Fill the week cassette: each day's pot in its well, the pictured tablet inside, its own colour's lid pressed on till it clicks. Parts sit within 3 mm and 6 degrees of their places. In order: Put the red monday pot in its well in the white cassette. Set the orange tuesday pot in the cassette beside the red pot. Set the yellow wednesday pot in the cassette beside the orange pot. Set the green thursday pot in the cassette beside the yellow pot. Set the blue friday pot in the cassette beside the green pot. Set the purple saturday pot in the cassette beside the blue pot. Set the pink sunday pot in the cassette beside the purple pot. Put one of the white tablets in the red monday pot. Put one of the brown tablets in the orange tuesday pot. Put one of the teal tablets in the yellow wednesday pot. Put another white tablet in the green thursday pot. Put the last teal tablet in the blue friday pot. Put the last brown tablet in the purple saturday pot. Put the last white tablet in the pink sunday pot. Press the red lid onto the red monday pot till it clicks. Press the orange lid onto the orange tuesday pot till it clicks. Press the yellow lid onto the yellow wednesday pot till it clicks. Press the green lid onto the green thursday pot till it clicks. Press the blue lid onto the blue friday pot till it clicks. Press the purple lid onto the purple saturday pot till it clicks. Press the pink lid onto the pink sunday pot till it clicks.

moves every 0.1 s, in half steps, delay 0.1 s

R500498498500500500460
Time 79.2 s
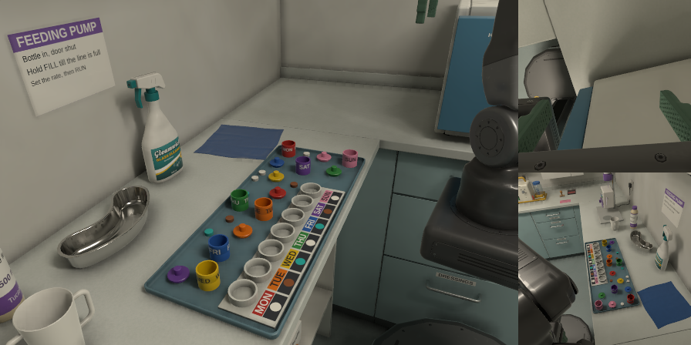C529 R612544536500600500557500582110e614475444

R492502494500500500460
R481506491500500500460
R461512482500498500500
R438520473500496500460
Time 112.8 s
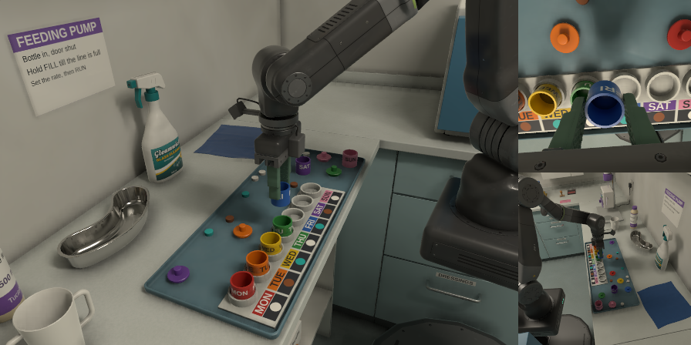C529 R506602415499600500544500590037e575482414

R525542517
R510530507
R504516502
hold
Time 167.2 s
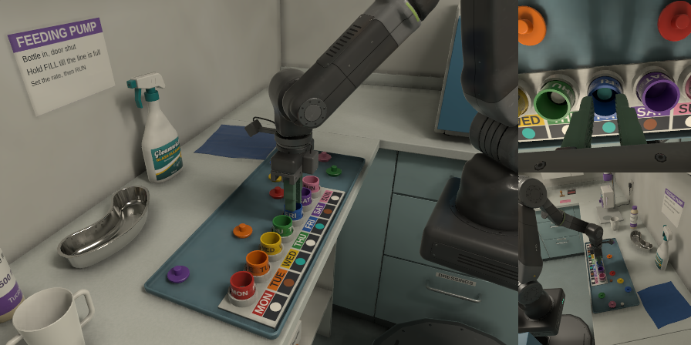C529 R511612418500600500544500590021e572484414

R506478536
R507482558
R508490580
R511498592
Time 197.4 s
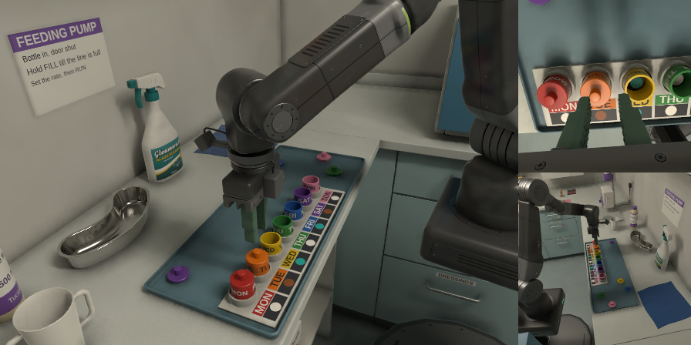C529 R493602385500600500544500590027e566489400

R513512595
R516514603
R518514607
R518514607
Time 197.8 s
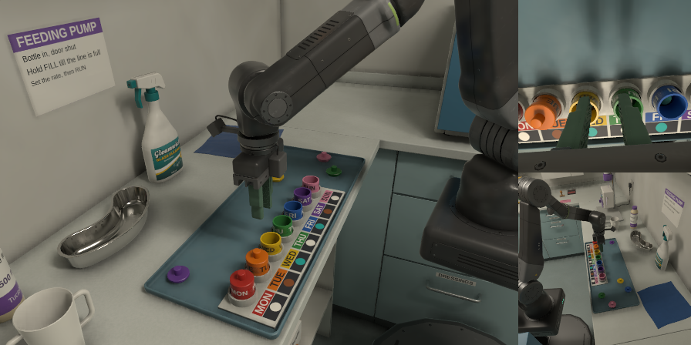C529 R495605405500600500544500590027e566487408

R518512605
R518512605
R518514605
R516514605
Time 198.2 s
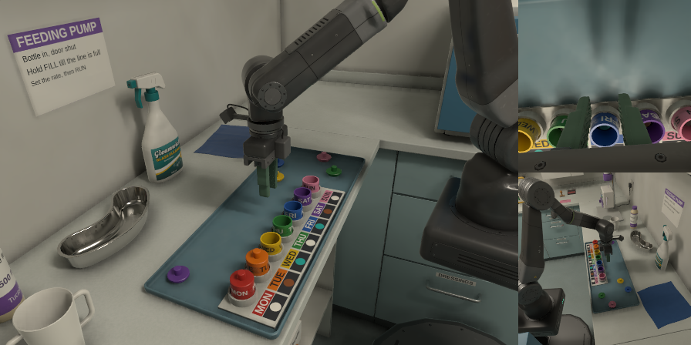C529 R499608428500600499544500590027e566486418

R518514605
R518514605
R517512601
R515510587
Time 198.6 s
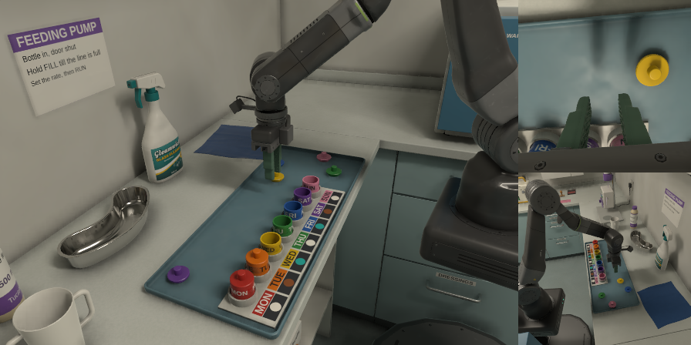C529 R502611451500600499544501590027e564487428

R512510567
R508514540
R505514516
R502508504
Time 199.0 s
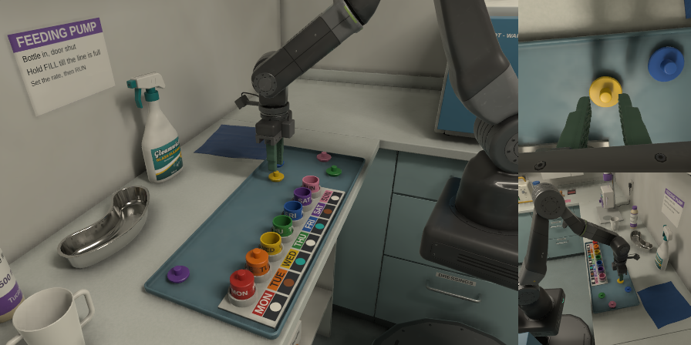C529 R504614463500600500544500590027e562489435

R502502500
hold
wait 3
R502498498
hold
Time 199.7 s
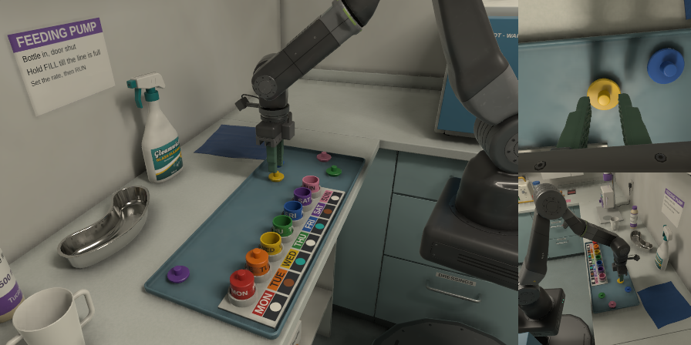C529 R504615463500600500544500590027e561489435

hold
hold
R504512500
R504522498
R502524498
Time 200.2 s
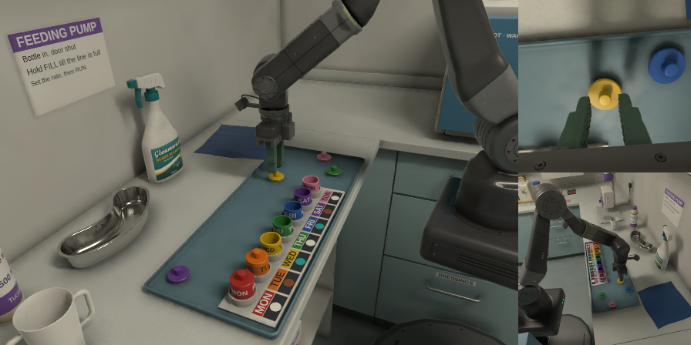C529 R504616463500600500544500590027e561490435

R500516500
hold
hold
R504498500500500500484
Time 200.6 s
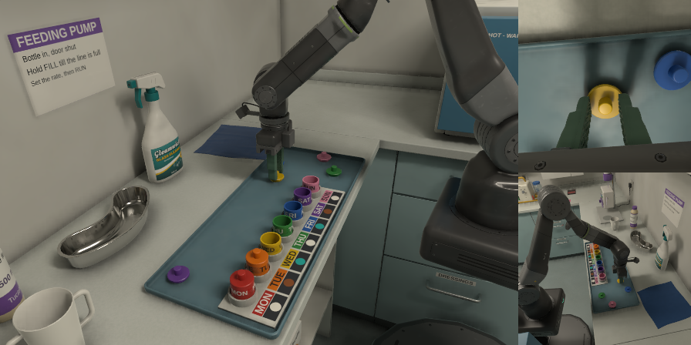C529 R504620463500600500544500590027e558491436

hold
hold
hold
hold
hold
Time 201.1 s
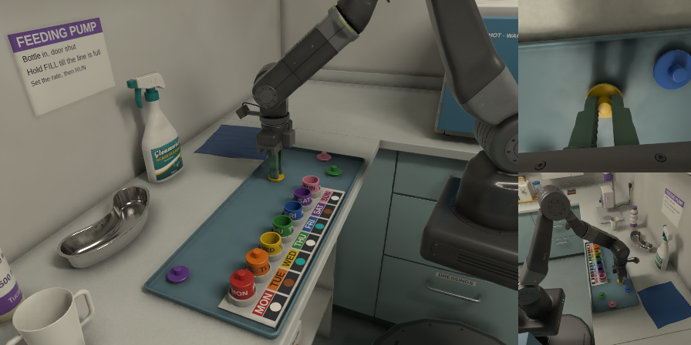C529 R504620463500600500544500590013e558491436

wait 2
R502486496
R501472488
R498462460
R496458432
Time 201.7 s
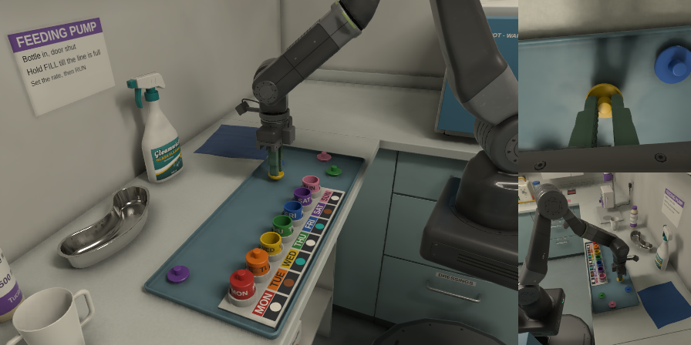C529 R504616461500600500544500590013e560490435

R495464406
R494474394
R494484390
R494484388
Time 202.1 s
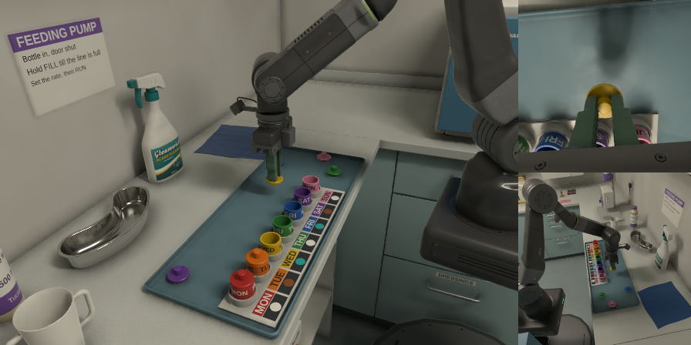C529 R502609441500600500544500590013e566486425

R494486388
R494486388
R494486390
R494486390
